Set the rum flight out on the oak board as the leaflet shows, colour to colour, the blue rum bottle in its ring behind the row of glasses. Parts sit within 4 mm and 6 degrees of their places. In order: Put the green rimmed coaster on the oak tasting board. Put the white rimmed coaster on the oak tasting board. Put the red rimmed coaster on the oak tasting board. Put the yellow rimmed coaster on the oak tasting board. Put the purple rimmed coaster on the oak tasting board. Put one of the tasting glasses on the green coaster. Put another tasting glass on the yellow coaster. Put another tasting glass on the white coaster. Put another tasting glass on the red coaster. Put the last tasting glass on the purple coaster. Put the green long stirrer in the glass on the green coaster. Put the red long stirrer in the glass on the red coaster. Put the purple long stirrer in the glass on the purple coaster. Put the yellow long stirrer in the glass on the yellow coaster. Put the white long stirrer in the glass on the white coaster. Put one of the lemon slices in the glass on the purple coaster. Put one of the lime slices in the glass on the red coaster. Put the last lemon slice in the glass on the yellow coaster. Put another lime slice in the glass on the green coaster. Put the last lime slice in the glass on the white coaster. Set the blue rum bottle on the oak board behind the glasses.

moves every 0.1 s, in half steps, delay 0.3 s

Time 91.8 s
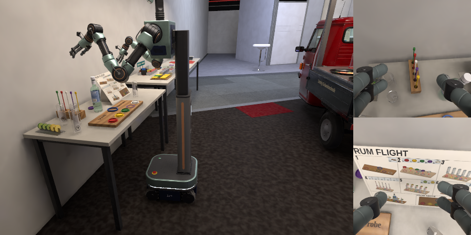C522 R352566765442582503505500600067t500458645i512541646m488541646e444568775 L332534620427564524531500595065t500542646i512460647m488459647e414563585

B510505577
B510505580
B510504578
B510504574
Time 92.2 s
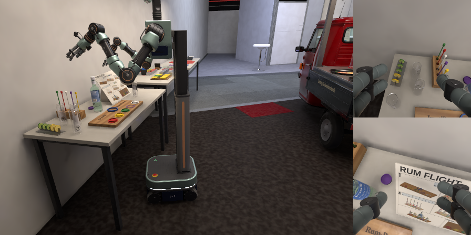C522 R331566733443582491483500599067t500458645i512541646m488541646e418568762 L343534587424564507510500599065t500542646i512460647m488459647e431563570

B509504569
L503498502500500500500 B508504566
B507503557
B507503548
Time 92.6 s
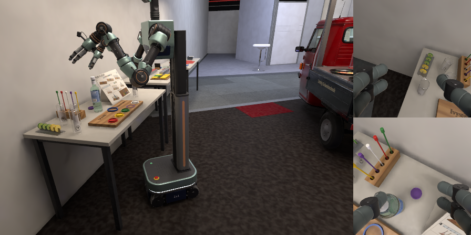C522 R316566695447582478461499592067t500458645i512541646m488541646e395568743 L361534555424564490487500599065t500542646i512460647m488459647e451563559

B505502537
B504502527
R499498504498500499500 B502501516
R502498504
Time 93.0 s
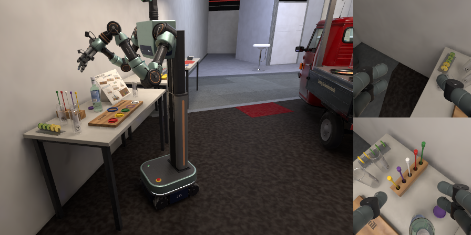C522 R312566666451582470446499584067t500458645i512541646m488541646e382568728 L379534536427564478471500596065t500542646i512460647m488459647e466563555

R502498504 L502496504
hold
hold
hold
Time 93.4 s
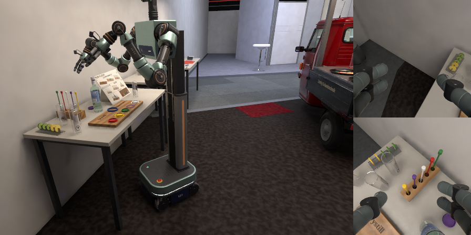C522 R311566659453582467443500582067t500458645i512541646m488541646e380567726 L384534531428564475467500594065t500542646i512460647m488459647e469563554

hold
hold
hold
hold
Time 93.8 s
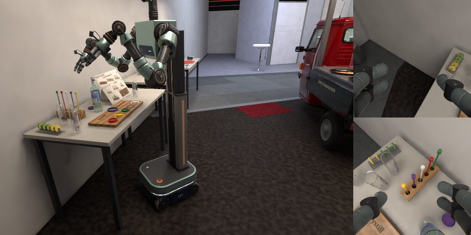C522 R311566659453582467443500582067t500458645i512541646m488541646e380567726 L384534532428564475467500594065t500542646i512460647m488459647e468563554

R500510513502502497500
R497522523505506494500
R494536533506508489500
R491550544510510485500
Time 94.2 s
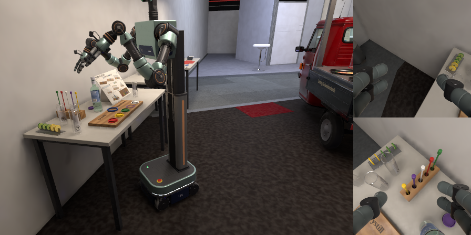C522 R311566659453582467443500582067t500458645i512541646m488541646e380567726 L384534532428564475467500594065t500542646i512460647m488459647e468563554

R485564555512514481500
R482572559513516477500
R480576558513514477500
R480580558513514474500
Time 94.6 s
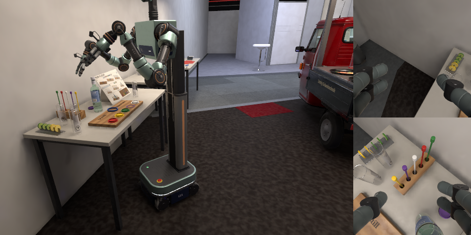C522 R309576667459588476449500586067t500458645i512541646m488541646e381566732 L384534532428564475467500594065t500542646i512460647m488459647e468563554

R480580555511514476500
R480582555511514476500
R485584552510514477500
R489584550509512479500
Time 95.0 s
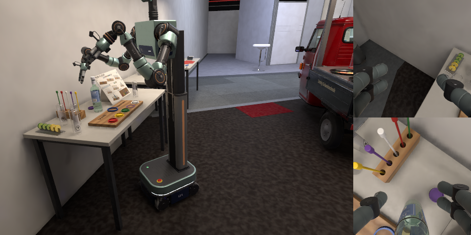C522 R305594680474596488459501591067t500458645i512541646m488541646e380565732 L384534532428564475467500594065t500542646i512460647m488459647e468563554

R494584546508510483500
R500588546505508487500
R506590541505506491500
R513586535503506492500
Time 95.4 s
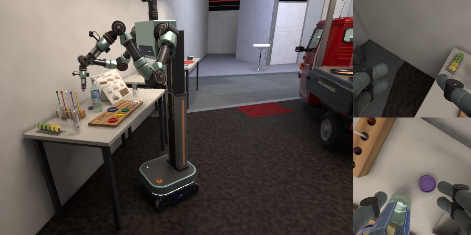C522 R301613692491599496468501595067t500458645i512541646m488541646e378565728 L384534532428564475467500594065t500542646i512460647m488459647e468563554

R515580530502504494500
R514564521502502497500
R510544513
R508528506500502500500
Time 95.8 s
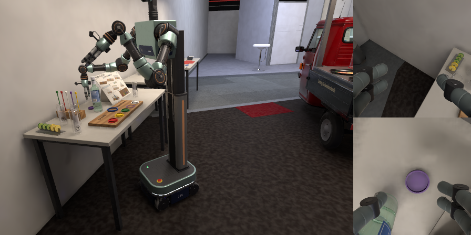C522 R303633700499600499473500596067t500458645i512541646m488541646e379567726 L384534532428564475467500594065t500542646i512460647m488459647e468563554

R506514502
hold
hold
hold
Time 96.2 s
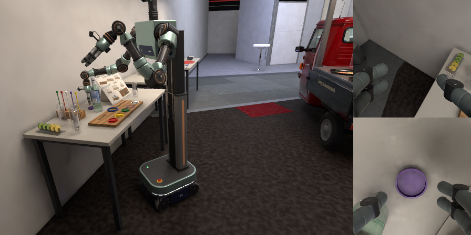C522 R305642703500600500474500596067t500458645i512541646m488541646e380568724 L384534532428564475467500594065t500542646i512460647m488459647e468563554

R502510501
R503524500502500501500
R504536498
R503540500
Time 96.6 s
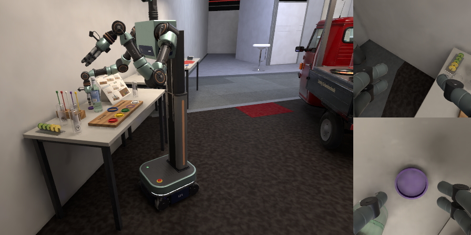C522 R305643703500600500474500597067t500458645i512541646m488541646e380568724 L384534532428564475467500594065t500542646i512460647m488459647e468563554

R503532500
R502520501t500504500i500496500m500496500
R502510501t500505500i500495500m500495500
R502504501t500505500i500495500m500495500
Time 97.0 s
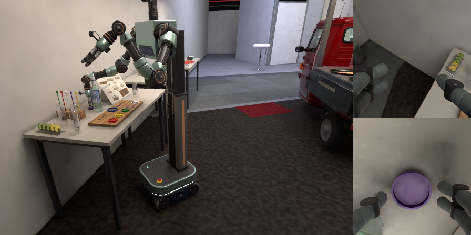C522 R305651702500600500474500597067t500458645i512541646m488541646e379568720 L384534532428564475467500594065t500542646i512460647m488459647e468563554

Rt500505500i500495500m500495500
R503498500t500505500i500495500m500495500
Rt500505500i500495500m500495500
Rt500502500i500499500m500499500
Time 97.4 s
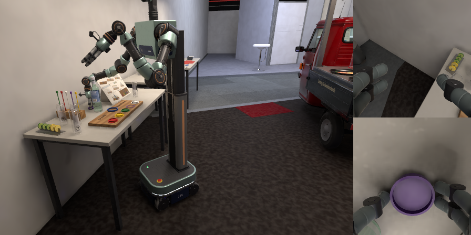C522 R305653703500600500474499597057t500463646i512537647m488537647e378568719 L384534532428564475467500594065t500542646i512460647m488459647e468563554

Rt500506499i500496500m500496500
Rt500511498i500493499m500493499
R502494501t500512498i500492499m500491499
R502480501t500512497i500490498m500490498
R498464499502498501500
R491452488500490503500
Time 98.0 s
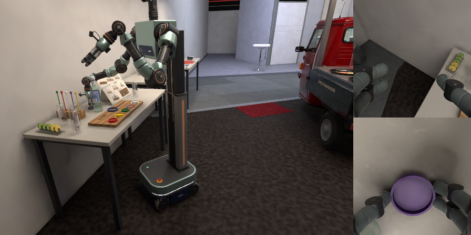C522 R305653703500600501474499597053t500465646i512535647m488535647e379568719 L384534532428564475467500594065t500542646i512460647m488459647e468563554

R483442476498482503500t500512498
R478430463498474503500
R477420452498468506500
R482416445498464506500
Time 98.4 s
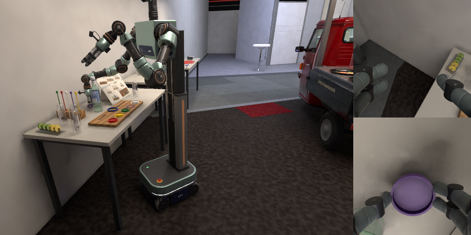C522 R303645701498600501469499595052t500465645i512535646m488534646e379568721 L384534532428564475467500594065t500542646i512460647m488459647e468563554

R490412441496462505500
R501414440495462503500
R510418439493464505500
R520420432492464507500
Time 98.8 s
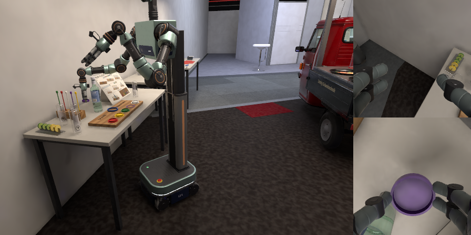C522 R298628690495600498446499584052t500465645i512535646m488534646e376567718 L384534532428564475467500594065t500542646i512460647m488459647e468563554

R534426430492466507500
R553440432493472505500
R567454433493476505500
R582472440492484504500
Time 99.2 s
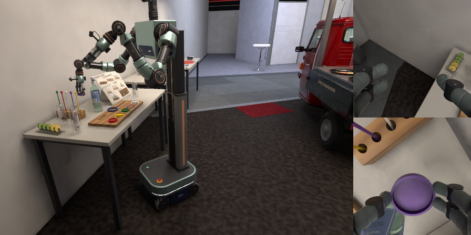C522 R301611675491599491425499567052t500465645i512534646m488534646e377568715 L384534532428564475467500594065t500542646i512460647m488459647e468563554

R592488450492492504500
R600504464492500504500
R601516478493506502500
R606526491494512501500
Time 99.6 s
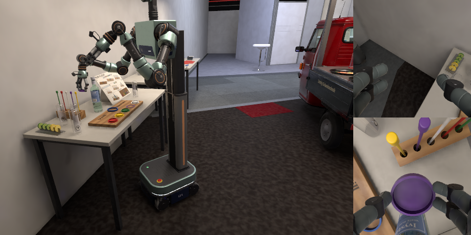C522 R316603662489598485416499555052t500465645i512534646m488534646e387575711 L384534532428564475467500594065t500542646i512460647m488459647e468563554

R601530508496518502500
R602536522499522502500
R598538534501522498500
R592542541502522497500
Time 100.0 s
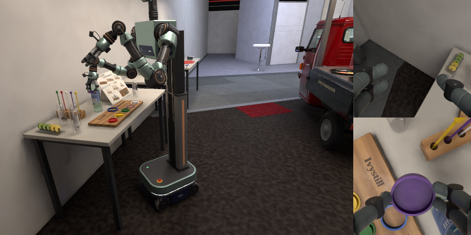C522 R338607657485597481420499560052t500465645i512534646m488534646e409582713 L384534532428564475467500594065t500542646i512460647m488459647e468563554

R587544548504522495500
R582546551506520492500
R579548554507518491500
R577550558509516489500
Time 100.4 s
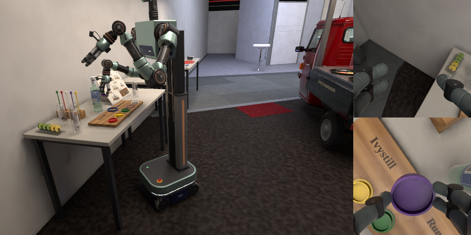C522 R359616665483597485431499572052t500465645i512534646m488534646e433583719 L384534532428564475467500594065t500542646i512460647m488459647e468563554

R576552559509514489500
R574552558509512489500
R572552557507512488500
R563546549507510488500
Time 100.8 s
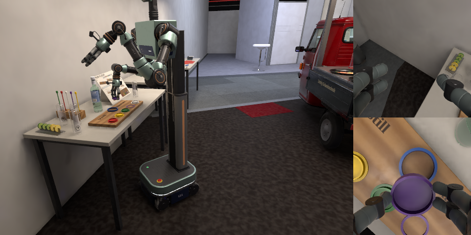C522 R376627677489599492441500581052t500465645i512534646m488534646e449577728 L384534532428564475467500594065t500542646i512460647m488459647e468563554

R554542542506508489500
R536532528505504494500
R521522519504502495500
R511510509
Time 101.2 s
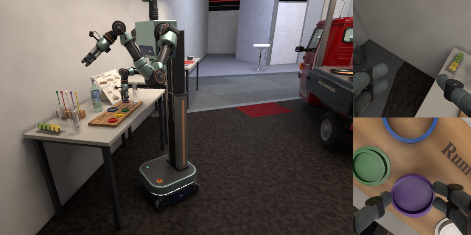C522 R391638688497600498448500585052t500465645i512534646m488534646e457571736 L384534532428564475467500594065t500542646i512460647m488459647e468563554

R505502504
hold
hold
hold
